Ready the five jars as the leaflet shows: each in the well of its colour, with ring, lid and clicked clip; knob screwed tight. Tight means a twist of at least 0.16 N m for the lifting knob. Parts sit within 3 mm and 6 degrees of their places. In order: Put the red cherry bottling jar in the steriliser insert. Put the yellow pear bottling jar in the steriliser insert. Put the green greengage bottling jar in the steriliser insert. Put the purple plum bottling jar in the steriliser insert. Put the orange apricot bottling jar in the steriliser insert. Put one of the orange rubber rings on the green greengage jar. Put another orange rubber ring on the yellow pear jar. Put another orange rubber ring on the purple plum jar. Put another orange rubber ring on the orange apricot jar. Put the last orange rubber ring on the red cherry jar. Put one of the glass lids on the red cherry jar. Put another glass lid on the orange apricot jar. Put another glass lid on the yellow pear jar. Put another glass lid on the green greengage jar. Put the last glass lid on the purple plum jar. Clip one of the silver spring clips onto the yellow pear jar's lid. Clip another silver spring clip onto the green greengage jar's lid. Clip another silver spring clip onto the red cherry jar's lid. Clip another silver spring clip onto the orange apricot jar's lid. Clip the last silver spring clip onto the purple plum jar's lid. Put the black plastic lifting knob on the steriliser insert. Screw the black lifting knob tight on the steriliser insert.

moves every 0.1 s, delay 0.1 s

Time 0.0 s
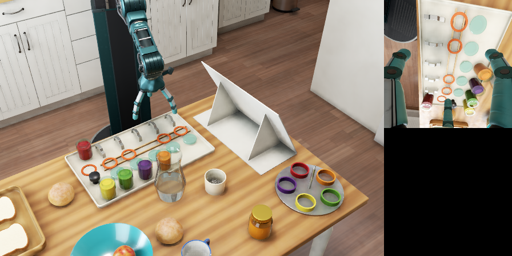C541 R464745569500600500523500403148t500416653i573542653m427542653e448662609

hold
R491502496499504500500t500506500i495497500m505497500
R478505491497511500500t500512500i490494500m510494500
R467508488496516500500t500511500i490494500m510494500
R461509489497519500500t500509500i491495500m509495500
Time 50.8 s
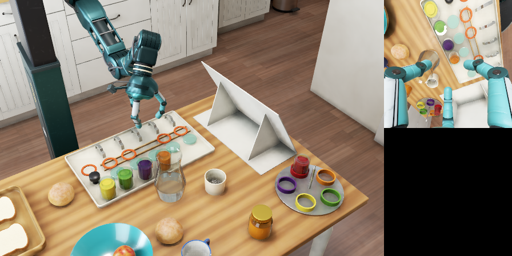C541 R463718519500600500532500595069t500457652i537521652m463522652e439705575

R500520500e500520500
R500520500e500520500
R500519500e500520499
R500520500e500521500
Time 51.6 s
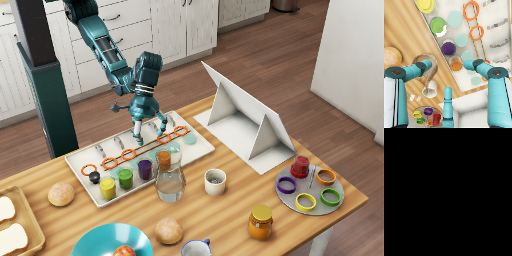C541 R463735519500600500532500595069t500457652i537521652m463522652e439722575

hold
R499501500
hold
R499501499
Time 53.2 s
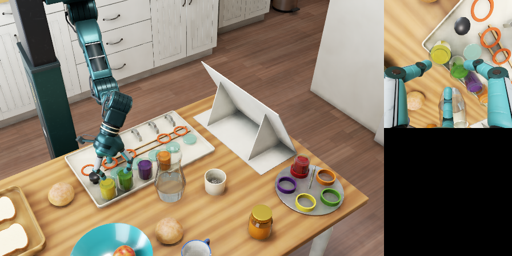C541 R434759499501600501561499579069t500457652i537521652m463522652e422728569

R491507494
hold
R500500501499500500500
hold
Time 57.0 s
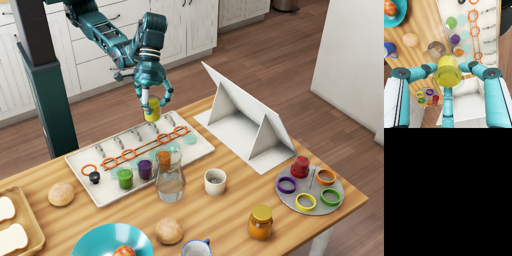C541 R470699512500600500521500598049t500467651i529517652m472516651e446687567

hold
R499499500
hold
hold
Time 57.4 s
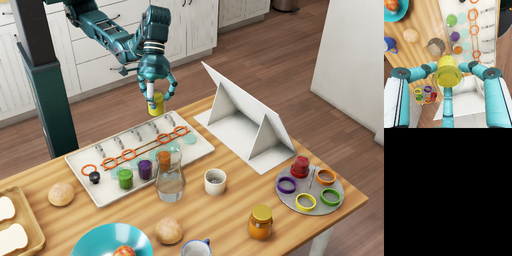C541 R473695513500600500517500599049t500467651i529517652m472516651e448683568

R500499501 B506500504
B515500510
B527500517
B537501524
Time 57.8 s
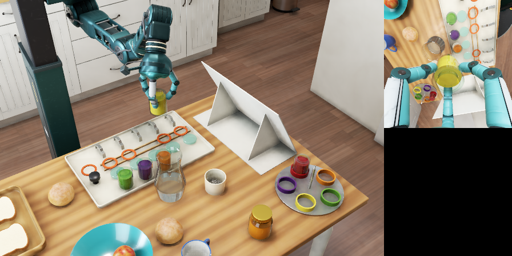C541 R476695516501600501515499599049t500467651i529517652m472516651e451684570

B547501531
R503499503 B554502535
B560502539
Ri467479480m532481481 B565502542
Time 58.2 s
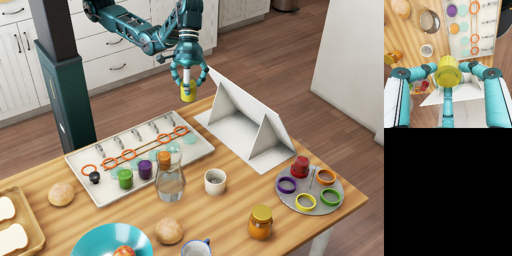C541 R498695532500600500508500600049t500467651i529517652m472516651e471684587

Ri467479480m532481481 B568503544
Ri467479480m532480481 B568503546
Ri467479480m532480481 B567503545
Ri467479480m532480481 B564502542
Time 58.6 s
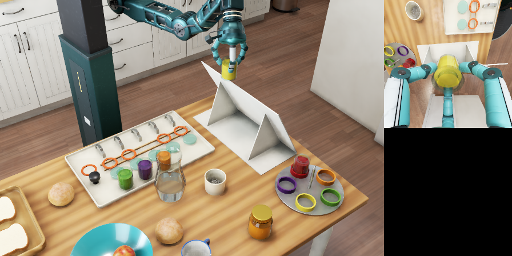C541 R537695569500600500493500600049t500467651i529516652m472516651e499684615

Ri467479480m532480481 B559502539
Ri467479480m532480481 B552502535
Ri467479480m532480481 B544501530
Ri467479480m532480481 B535501522
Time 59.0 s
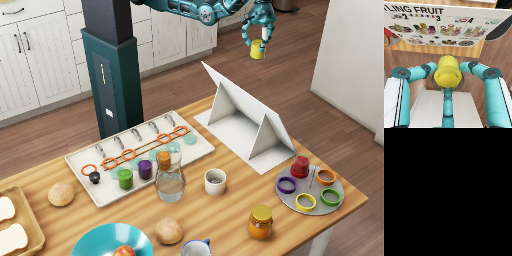C541 R564695602500600500482500598049t500467651i529516652m472516651e521684644

Ri467479480m532480481 B524501516
R497499497i467479480m532480481 B513500508
Ri467479480m532480481 B505500501
Ri467479480m532480481 B503500496
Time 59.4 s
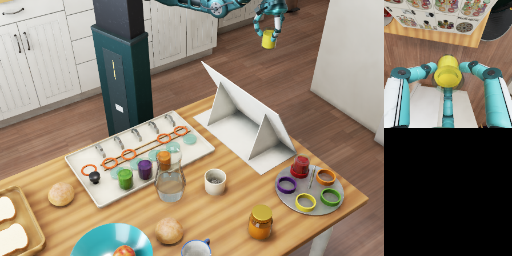C541 R575695617500600500477500597049t500467651i529516652m472516651e529684657

Ri467479480m532480481 B507500491
Ri467479480m532480481 B512500484
Ri467479480m532480481 B517500478
R501499502i467479480m532480481 B522500473
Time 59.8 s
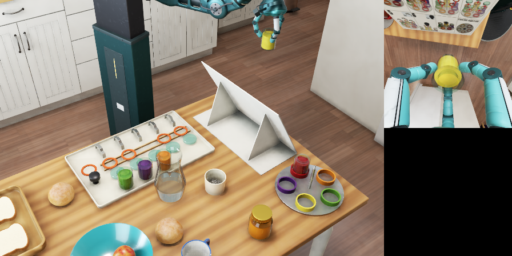C541 R574695615500600500479500598049t500467651i529516652m472516651e530684657

Ri467479480m532480481 B526500467
Ri467479480m532480481 B529499461
R499499500i467479480m531480481 B533499455
Ri467479480m531480481 B537498451
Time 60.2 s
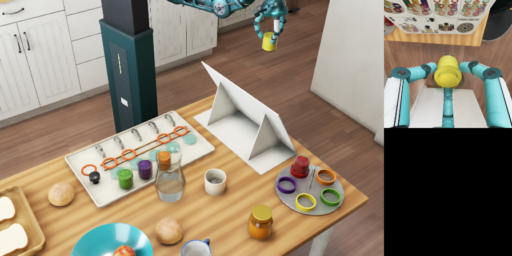C541 R574695612500600500488500599049t500467651i529516652m472516651e534684657

Ri467479480m531480481 B541498447
Ri467478480m531480482 B545498443
Ri467478480m531480482 B548497439
R500499500i467478480m531480482 B551497433
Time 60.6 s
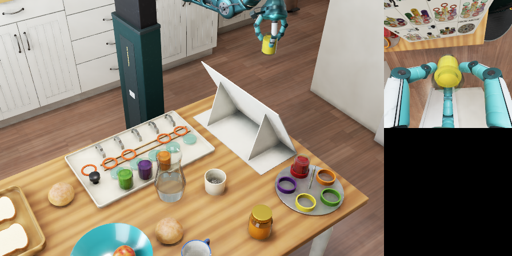C541 R573695606500600500503500600049t500467651i529516652m472516651e541684656

Ri468478480m531480482 B554496431
Ri468478480m531480482 B557496428
Ri468478480m531480482 B559496426
Ri468478480m531480482 B561495423
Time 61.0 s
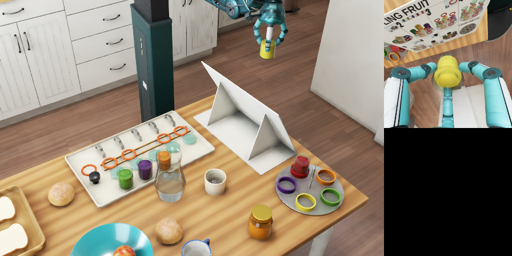C541 R570695597500600500524500597049t500467651i528516651m472516651e548684653

Ri468478480m531480482 B563495420
Ri468478480m531480482 B565495419
Ri468478480m531480482 B567495418
Ri468478480m531479481 B568494415
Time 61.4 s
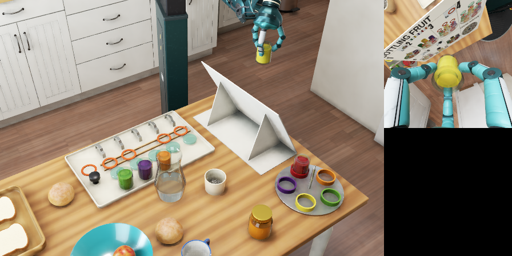C541 R566695590500600500543500590049t500467651i528516651m472516651e557684649

Ri468478480m531479481 B569494414
Ri468478480m531479482 B569494415
R499500499i468478480m531479482 B569494415
Ri468478480m531479482 B570494413
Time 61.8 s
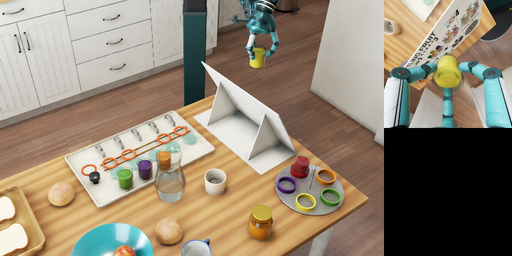C541 R558695582500600500567500574049t500467651i528516651m472516651e565684641

Ri468478480m531479481 B570494414
Ri468478480m531479481 B569494414
Ri468478481m531479482 B568494415
R499499500i468478481m531479482 B568494417
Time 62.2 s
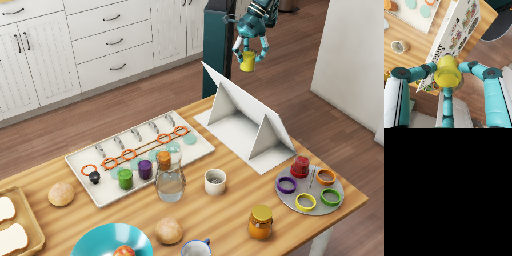C541 R549695576500600500584500554049t500467651i528516651m472516651e571684632

Ri468478481m531479482 B566494419
Rt500527488i468478481m531479482 B564494420
Ri468478481m531479482 B563494423
Ri468478481m531479482 B561495427
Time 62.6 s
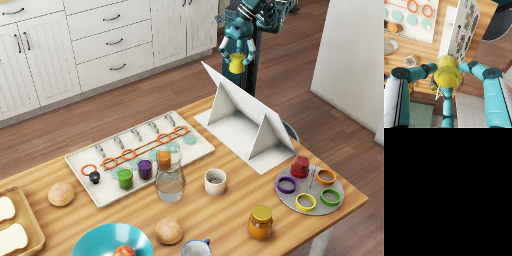C541 R540695574500600500594500535049t500467651i528516651m472516651e574684622

Ri469478481m531479482 B558495430
Ri469478481m531479482 B555495432
Ri469478481m531479482 B553496436
R500499500i469478481m531479482 B550496441
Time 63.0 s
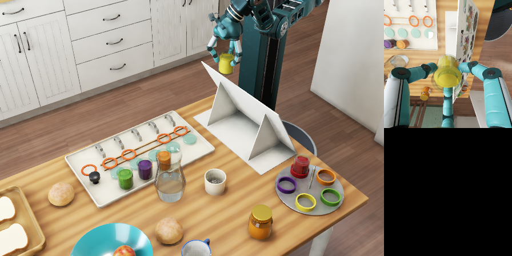C541 R530695573500600500600500510049t500467651i528516651m472516651e575684612

Ri469478481m531479482 B547497445
Ri469478481m531478482 B543497450
Ri469478481m531478482 B540497455
Ri469478481m531478482 B536498459
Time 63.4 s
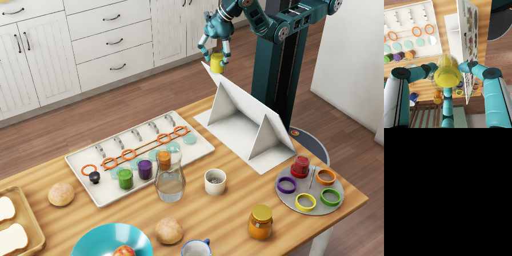C541 R523695574500600500600500492049t500467651i528516651m472516651e574684604

Ri469478481m531478482 B532498466
Ri469478481m531478482 B528499470
Ri469478481m531478482 B524499475
R501499500i469478481m531478482 B520499481
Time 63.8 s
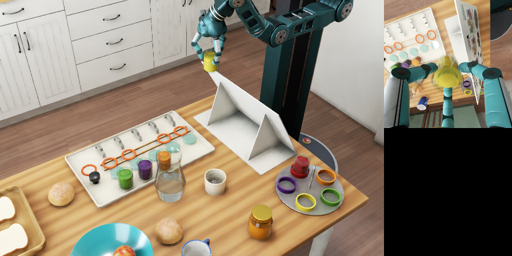C541 R517695576500600500598500479049t500467651i528516651m472516651e572684599

Ri469478481m530478482 B516499485
Ri469478481m530478482 B512499489
Ri469478481m530478482 B507499493
Ri469478481m530478482
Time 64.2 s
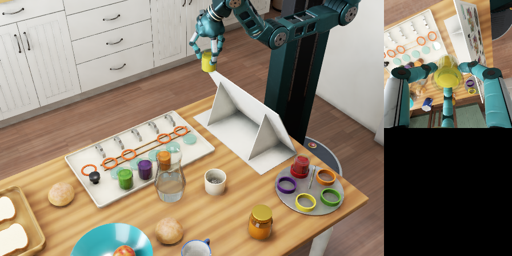C541 R516695576500600500597500474049t500467651i528516651m472516651e572684596

Ri469477481m530478482
Ri469477481m530478482
Ri469477481m530478482
Ri469477481m530478482
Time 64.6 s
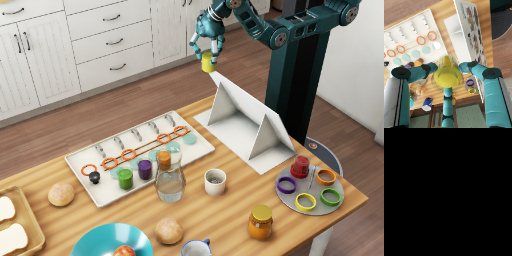C541 R516695575500600500596500474049t500467651i528516651m472516651e572684596

Ri469477481m530478482
Ri469477481m530478482
Ri469477481m530478482
Ri469477481m530478482
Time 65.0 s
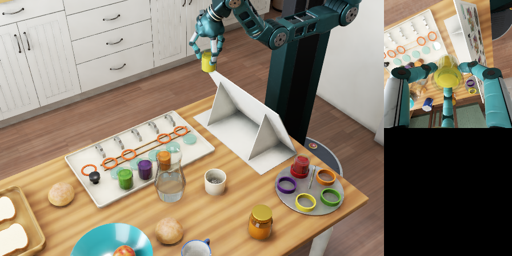C541 R516695576500600500596500473049t500467651i528516651m472516651e572684596

Ri469477481m530478482
Ri469477481m530478482
R503501496500498500500i469477481m530478482 B500500500
R508506488500495500500i469477481m530478482
R514512478500492500500i469477481m530478482
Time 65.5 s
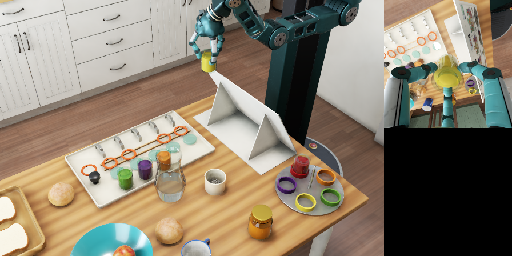C541 R516695576500600500596500473049t500467651i528516651m472516651e572684596

R520518469500488500500i469477481m530478482
R525521463500485500500t500528487i469477481m530478482
R527523461500484500500i470477481m530478482
R527522462500484500500i470477481m530477482
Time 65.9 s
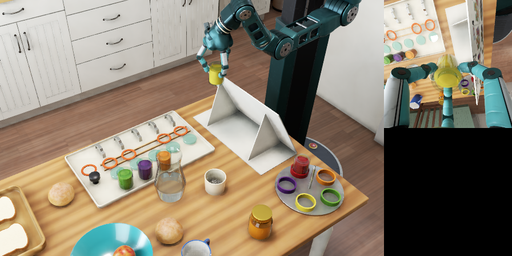C541 R524702563500600500600500490049t500467651i528516651m472516651e577692589

R527523462500484500500i470477481m530477482
R527523462500485500500i470477481m530477482
R527523461499485500500i470477481m530477482
R527522461499484500500i470477481m530477482
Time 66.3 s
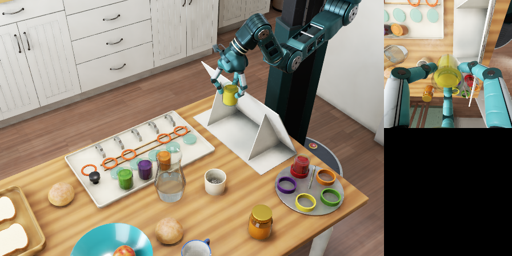C541 R536713547500600501599500514049t500467651i528516651m472516651e586702582

R527522461500484500500i470477481m530477482
R526523462500484500500i470477481m530477482
R526522462499485500500i470477481m530477482
R527523462499485499500i470477481m529477482
